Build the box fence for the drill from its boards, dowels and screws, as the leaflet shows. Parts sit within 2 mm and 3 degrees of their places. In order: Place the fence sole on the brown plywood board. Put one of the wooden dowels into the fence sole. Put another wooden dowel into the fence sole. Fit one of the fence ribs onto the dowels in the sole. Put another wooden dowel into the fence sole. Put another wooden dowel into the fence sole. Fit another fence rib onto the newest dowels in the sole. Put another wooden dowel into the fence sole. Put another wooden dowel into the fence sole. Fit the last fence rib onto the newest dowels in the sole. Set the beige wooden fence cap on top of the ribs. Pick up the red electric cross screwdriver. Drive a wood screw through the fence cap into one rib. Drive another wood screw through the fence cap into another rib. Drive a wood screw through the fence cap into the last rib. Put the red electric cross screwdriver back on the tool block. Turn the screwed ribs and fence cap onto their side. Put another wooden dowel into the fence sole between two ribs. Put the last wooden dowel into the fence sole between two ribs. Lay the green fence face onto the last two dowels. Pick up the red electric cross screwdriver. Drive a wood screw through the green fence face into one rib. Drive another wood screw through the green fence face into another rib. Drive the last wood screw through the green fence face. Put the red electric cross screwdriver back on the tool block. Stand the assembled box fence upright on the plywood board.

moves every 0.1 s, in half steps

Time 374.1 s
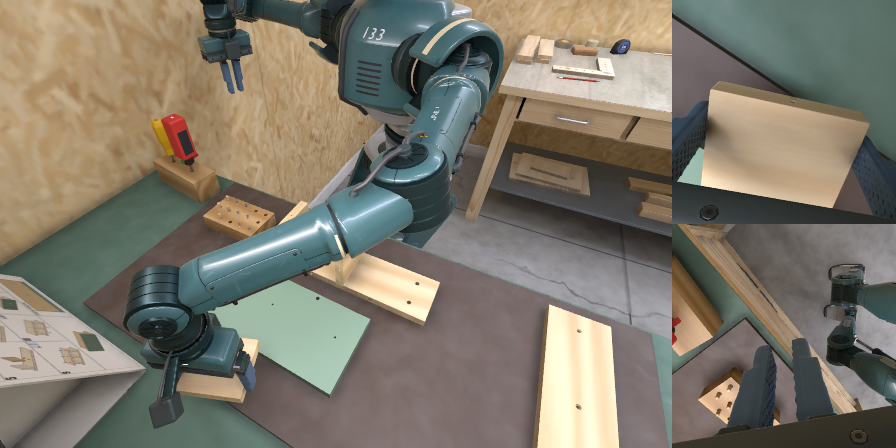C545 R431583460499600499579501561014e429549533 L452630297500600500401500510099e521558324

B494506539
B497504524
B499502511
B500502511
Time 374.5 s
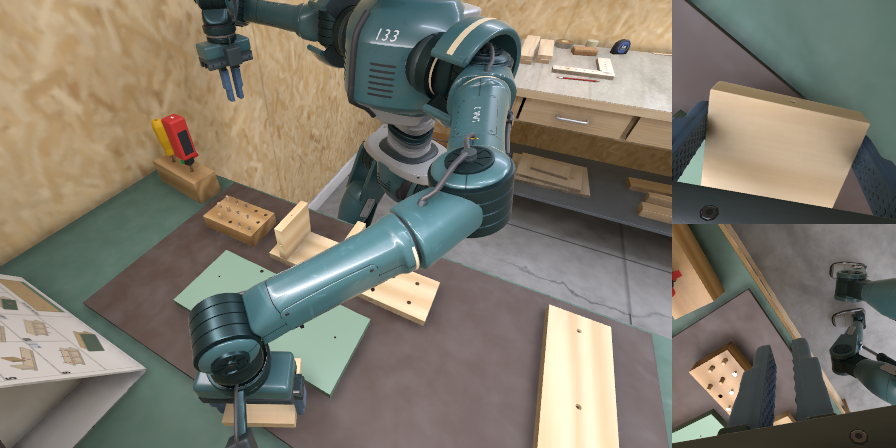C545 R433583451499600499574501568014e425549523 L468630290500600500400500502099e534558323

B499505523
B498509540
B497512554
B497514564
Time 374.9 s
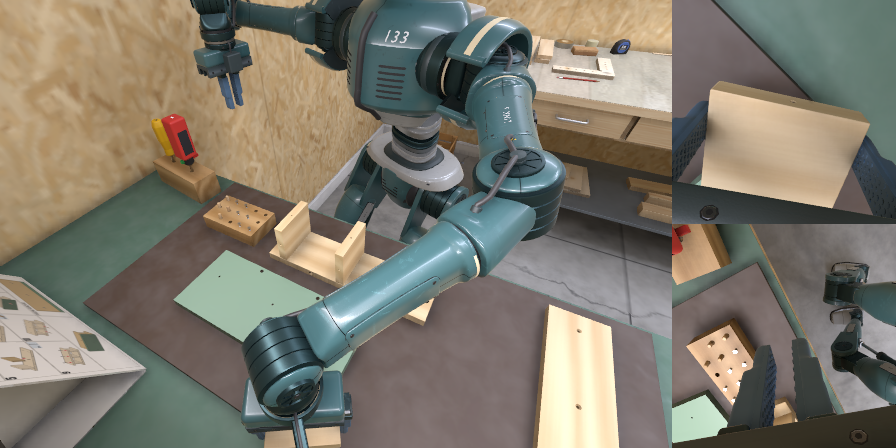C545 R436583438500600499566501575014e421549508 L487630281500600500400500492099e550558321

B497515570
B497516573
B496515572
B496514566
